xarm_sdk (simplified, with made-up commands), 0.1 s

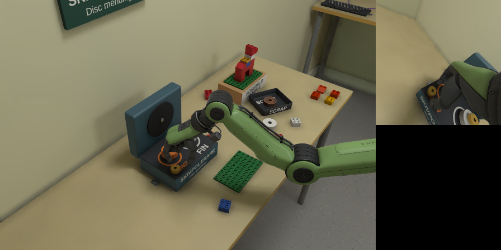R 717 -59 116, 0 0 -100, 97 23 0, 27, tips 15 18 124, 15 76 125, 6 44 74, -10 40 66. Base. Camera 451 597 848, 26 -72 -65, -94 -35 0
arm.set_servo_cartesian([716.7, -58.5, 116.3, -179.9, -0.1, 103.2])
arm.set_gripper_position(240)
arm.move_thumb(15.1, 17.7, 124.1)
arm.move_index(15.1, 76.1, 125.4)
arm.move_middle(6.3, 43.5, 74.5)
arm.move_ring(-9.8, 40.2, 66.3)
base.move(0.0, 0.0, 0.0)

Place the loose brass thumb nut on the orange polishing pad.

arm.set_servo_cartesian([725.7, -55.3, 97.3, -179.9, -0.1, 103.4])
arm.set_gripper_position(245)
arm.move_thumb(14.8, 17.0, 124.6)
arm.move_index(15.2, 76.2, 125.4)
arm.move_middle(6.3, 43.5, 74.8)
arm.move_ring(-9.8, 39.9, 66.5)
base.move(-0.2, 0.0, 0.0)
